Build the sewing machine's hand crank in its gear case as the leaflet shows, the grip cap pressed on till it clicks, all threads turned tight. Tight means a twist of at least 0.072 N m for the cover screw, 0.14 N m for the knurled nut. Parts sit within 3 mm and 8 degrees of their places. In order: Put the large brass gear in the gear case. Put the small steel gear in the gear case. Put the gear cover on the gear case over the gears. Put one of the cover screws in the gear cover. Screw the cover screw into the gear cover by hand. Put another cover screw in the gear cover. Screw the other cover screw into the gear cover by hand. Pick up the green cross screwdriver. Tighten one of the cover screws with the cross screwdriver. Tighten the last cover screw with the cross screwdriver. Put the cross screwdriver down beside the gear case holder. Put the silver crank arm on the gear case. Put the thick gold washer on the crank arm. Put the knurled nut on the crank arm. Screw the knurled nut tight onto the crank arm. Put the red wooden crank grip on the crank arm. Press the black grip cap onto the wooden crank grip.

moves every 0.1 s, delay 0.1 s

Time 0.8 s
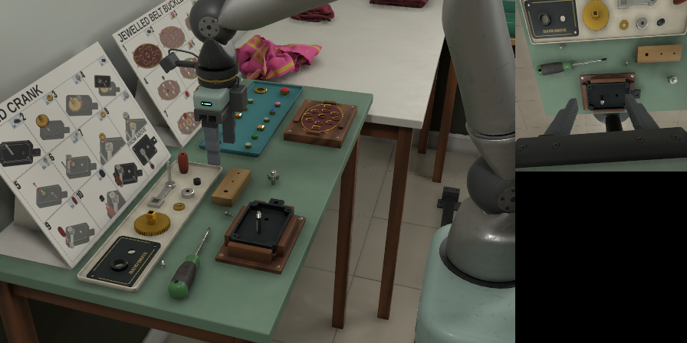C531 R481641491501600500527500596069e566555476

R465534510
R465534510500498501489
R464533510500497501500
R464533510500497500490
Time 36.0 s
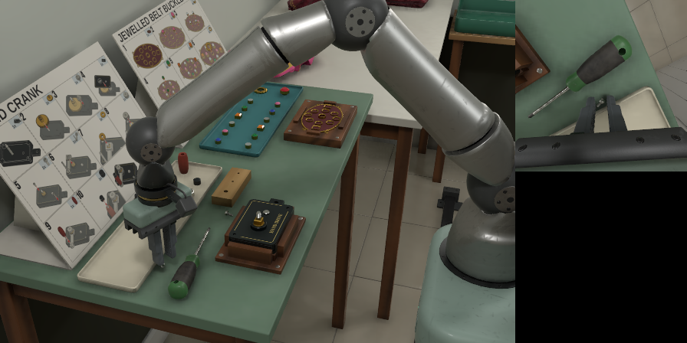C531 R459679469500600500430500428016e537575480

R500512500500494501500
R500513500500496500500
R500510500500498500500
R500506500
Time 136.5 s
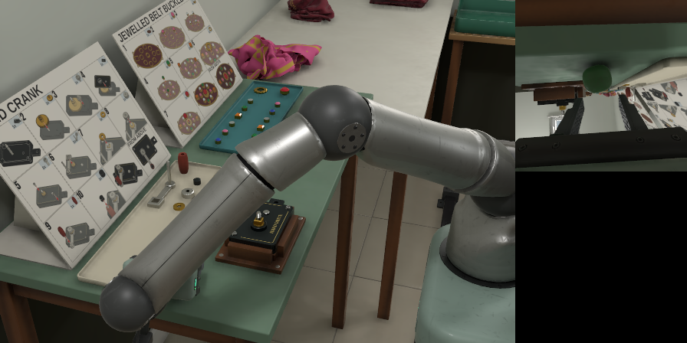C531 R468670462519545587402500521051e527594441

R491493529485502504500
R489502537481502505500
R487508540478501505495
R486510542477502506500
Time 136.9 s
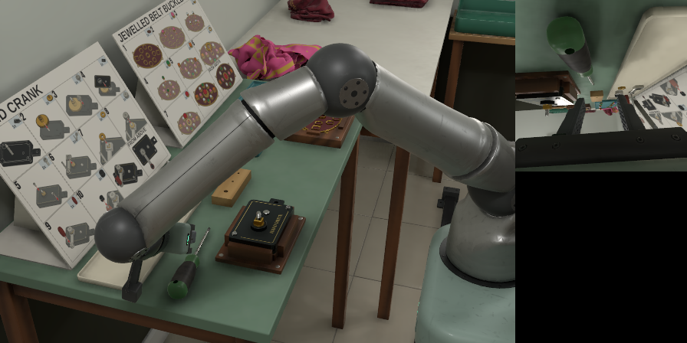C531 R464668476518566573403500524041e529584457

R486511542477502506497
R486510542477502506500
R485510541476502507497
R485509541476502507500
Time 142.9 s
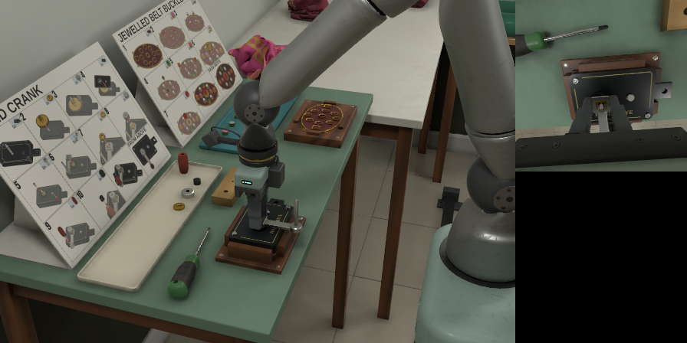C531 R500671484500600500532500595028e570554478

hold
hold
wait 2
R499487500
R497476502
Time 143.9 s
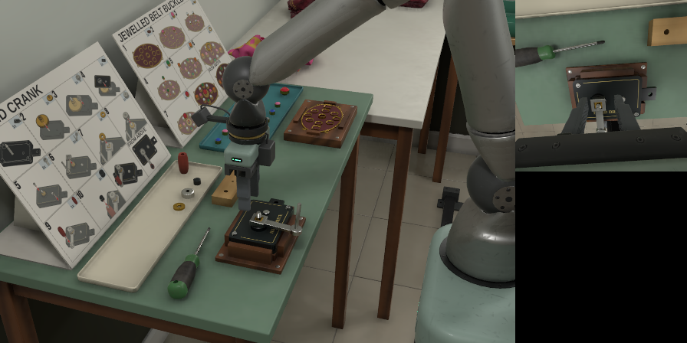C531 R493662490500600500529501596038e568555479

R463518529500496500500
R463519530500496500500
R462520530500496500500
R462520530501496500500
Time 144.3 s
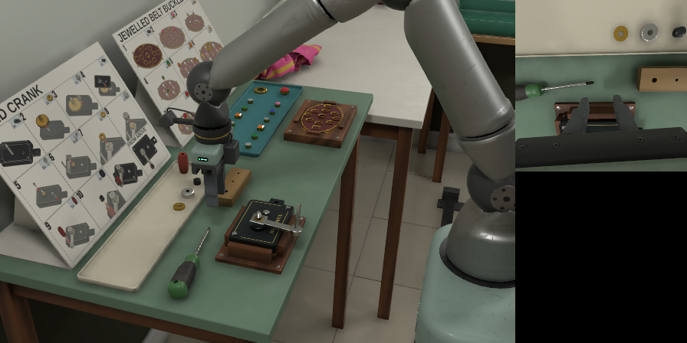C531 R476671503501600499523501597035e551564487

R465519529501496501500
R468517526500497501500
R476513519500498501500
R484509512500498501500
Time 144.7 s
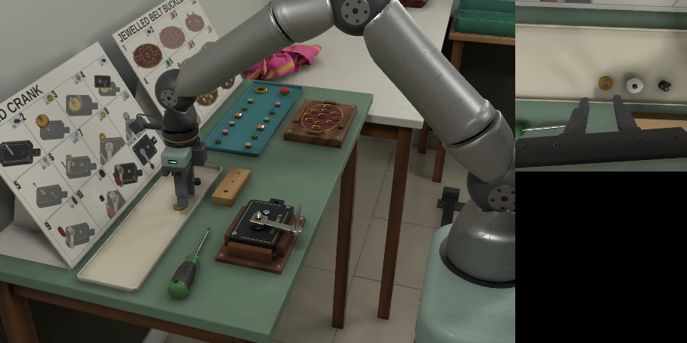C531 R462678514501600499519501598035e539575493

R493504506
R498501502
R500499500501500500500
hold
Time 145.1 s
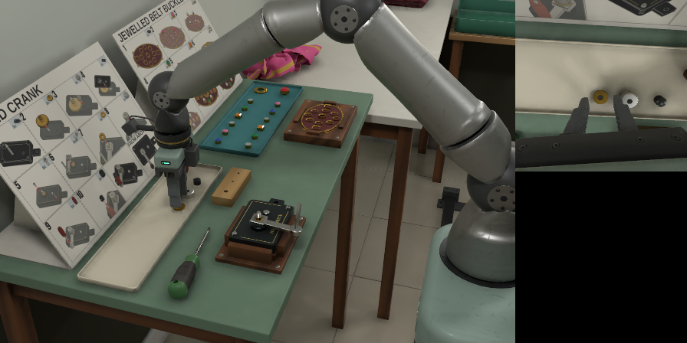C531 R461679516500600500517500598035e537577494

R500501500
R500505499
R499510499
R499510499
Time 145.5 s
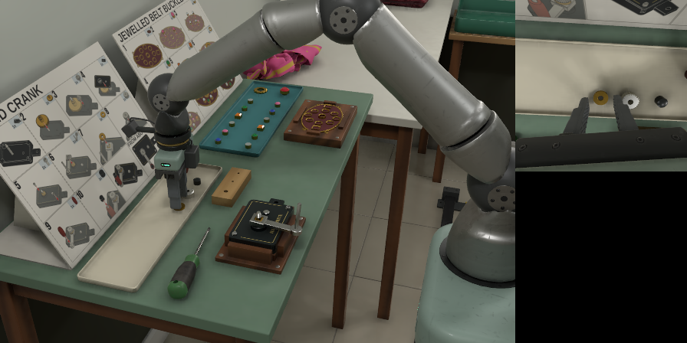C531 R460681516500600500517500598035e536578494

R500507500
R500504500
hold
R500500500
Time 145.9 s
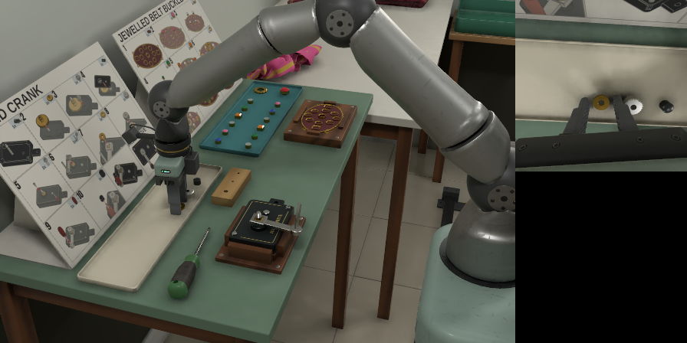C531 R460683516500600500517500598035e535579494

R500499500500500500465
hold
hold
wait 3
R503490498
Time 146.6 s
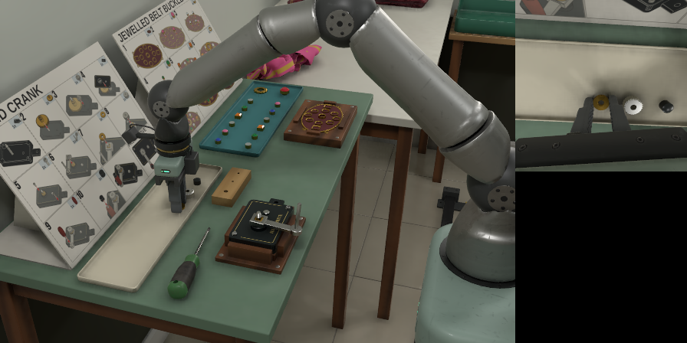C531 R460683516500600500517500598023e535579494

R507480494
R518478485
R528481477
R534482473
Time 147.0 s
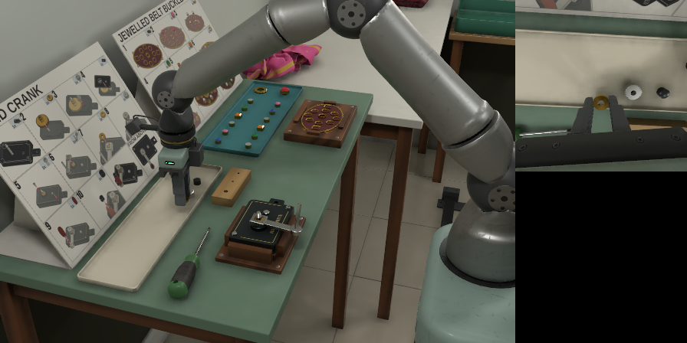C531 R466676511500600500517500598023e544570490

R536484473
R535485472
R536484471
R536484472
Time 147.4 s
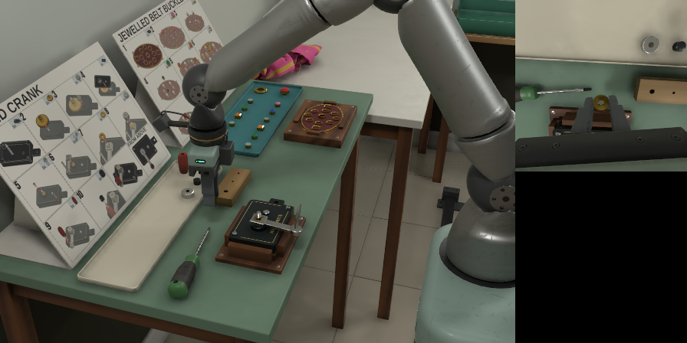C531 R482668499500600500517500598023e559559483

R535485472
R532486474
R528489478
R518498487
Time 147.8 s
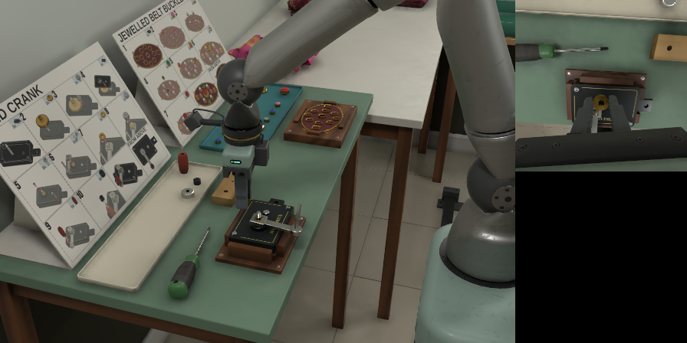C531 R497662487500600500517500598023e574553478

R507506494
R501506498
hold
hold
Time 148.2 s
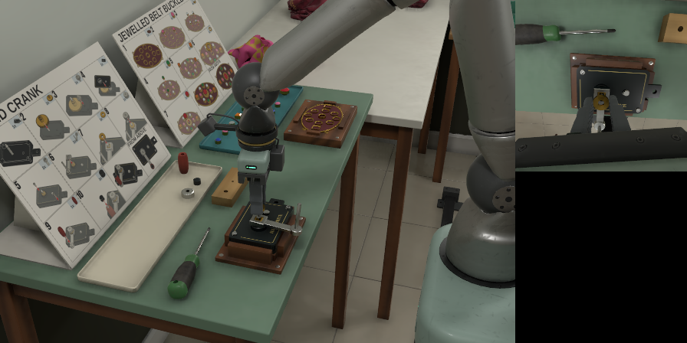C531 R501663484500600500517500598023e574552477

hold
R500503500
R500506501
R499507501
R500505500
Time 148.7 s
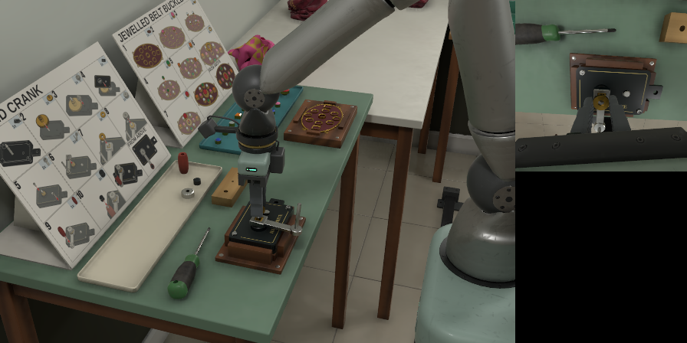C531 R500665484500600500517500598023e573553478

R500503500
hold
hold
hold
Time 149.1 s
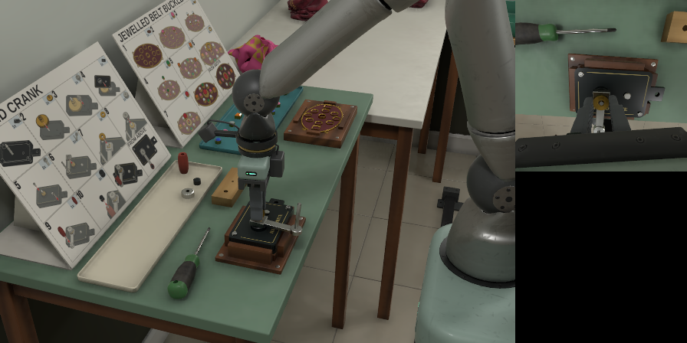C531 R500666484500600500517500598022e572553478

R500504500
R500508500
R500506500
hold
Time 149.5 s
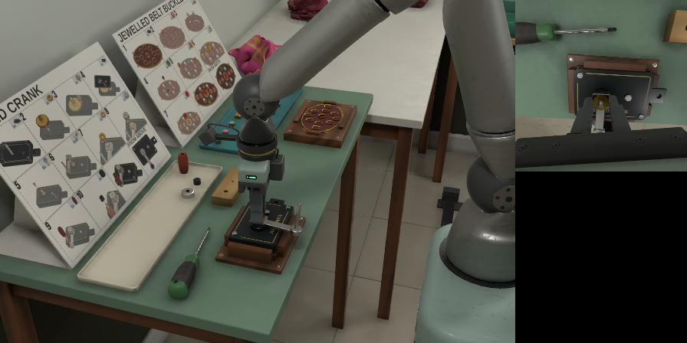C531 R500668484500600500517500598022e571553478

hold
R500501499500500500513
hold
hold
hold
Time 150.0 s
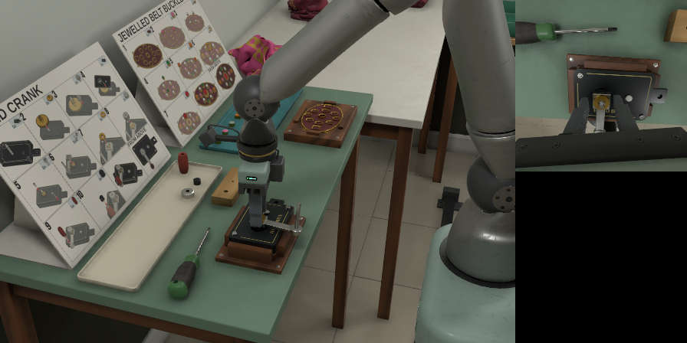C531 R500668484500600500517500598035e571553478

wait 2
R499488501
R498477503
R494477507500498500500
R489484513500497500500
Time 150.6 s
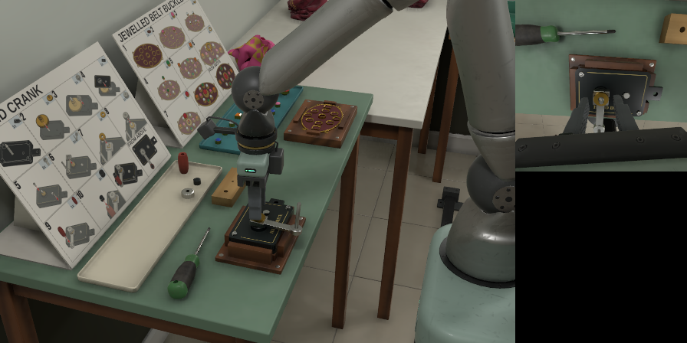C531 R500662485500600500517500599035e574552478

R481496521500495500500
R476507529500493500500
R472514533500493500500
R471516534500492500503
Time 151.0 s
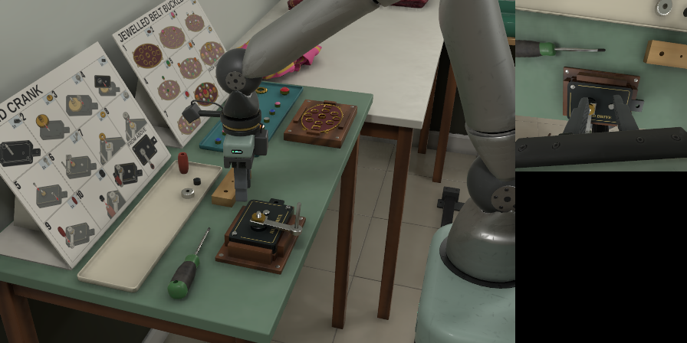C531 R491661496500600500508500600035e565556483

R471517534500492500500
R471518534500492501500
R471517534501492501500
R471517534501493500500
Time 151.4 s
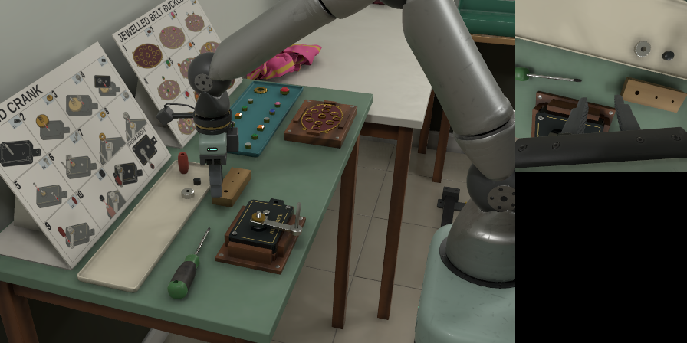C531 R477669511500600500496500600038e551565491

R473516531500493500500
R476515528500493501500
R482510521500495501500
R488506513500497501500
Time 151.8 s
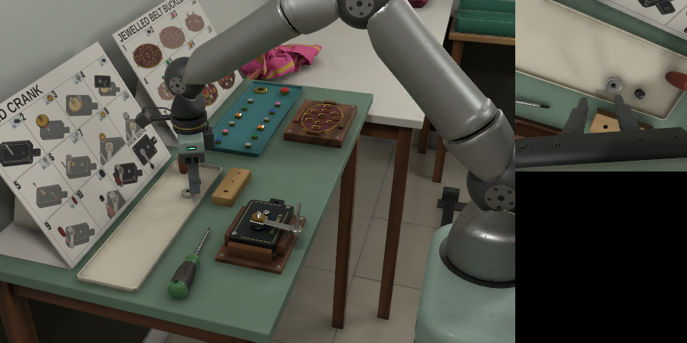C531 R466676524501600500485500599038e541575499

R494503506
hold
hold
hold
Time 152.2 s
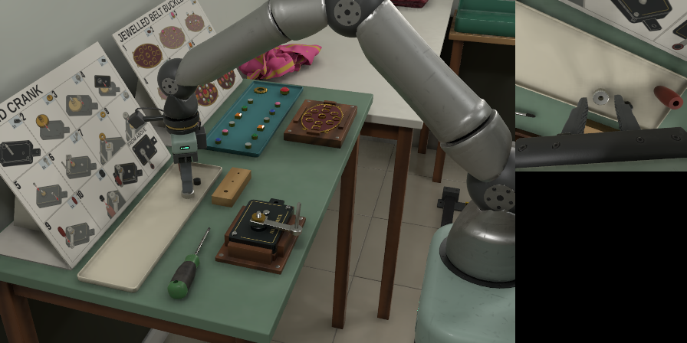C531 R464677527500600500483500599038e540577500

R500507500
R500513500
R500514500
R501511499
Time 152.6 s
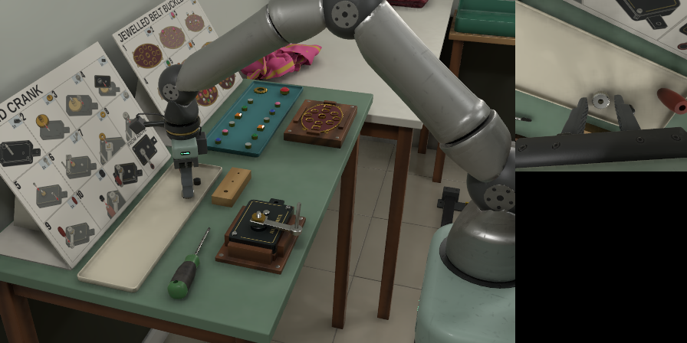C531 R464681527500600500483500599038e538578501

R500506500501500500500
R500502500
hold
R500500500500500500462
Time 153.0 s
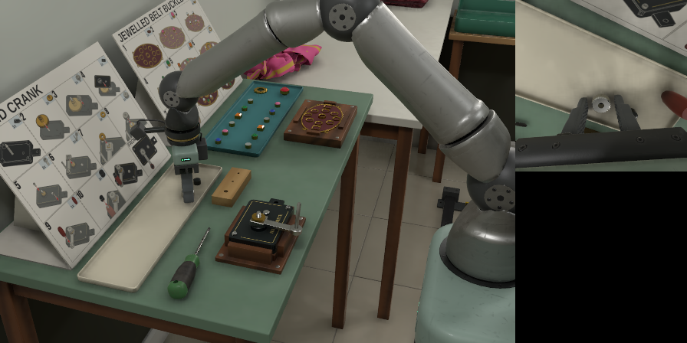C531 R464683526500600501483499599038e538579501

hold
hold
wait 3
R501488499500499500500
R503477497500495500500
